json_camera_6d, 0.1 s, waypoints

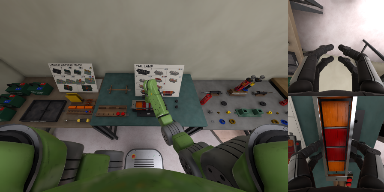R 41 71 850, 0 55 84, 0 84 -55, 73, tips 19 -45 147, 18 45 146, -18 44 147, -18 -45 147. L -587 388 576, -15 54 83, 14 84 -52, 10, tips 18 13 146, 18 -13 146, -18 -13 146, -18 13 146. Base. Head 0 57. Camera 818, 0 -54 -84
{"right": {"position": [0.041, 0.071, 0.850], "rotation": [1.000, 0.000, 0.002, 0.001, 0.838, -0.546], "gripper": 0.073, "thumb": [0.019, -0.045, 0.147], "index": [0.018, 0.045, 0.146], "middle": [-0.018, 0.044, 0.147], "ring": [-0.018, -0.045, 0.147]}, "left": {"position": [-0.587, 0.388, 0.576], "rotation": [0.978, -0.040, 0.203, 0.142, 0.843, -0.518], "gripper": 0.010, "thumb": [0.018, 0.013, 0.146], "index": [0.018, -0.013, 0.146], "middle": [-0.018, -0.013, 0.146], "ring": [-0.018, 0.013, 0.146]}, "base": [0.000, 0.000, 0.000], "head": [-0.001, 0.993]}

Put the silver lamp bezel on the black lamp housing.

{"right": {"position": [0.039, 0.072, 0.851], "rotation": [1.000, 0.000, -0.001, 0.000, 0.839, -0.545], "gripper": 0.058, "thumb": [0.019, -0.019, 0.142], "index": [0.018, 0.005, 0.137], "middle": [-0.018, 0.005, 0.138], "ring": [-0.018, -0.004, 0.137]}, "left": {"position": [-0.587, 0.388, 0.575], "rotation": [0.980, -0.032, 0.196, 0.131, 0.845, -0.519], "gripper": 0.010, "thumb": [0.018, 0.013, 0.146], "index": [0.018, -0.013, 0.146], "middle": [-0.018, -0.013, 0.146], "ring": [-0.018, 0.013, 0.146]}, "base": [0.001, 0.000, 0.000], "head": [0.000, 0.991]}
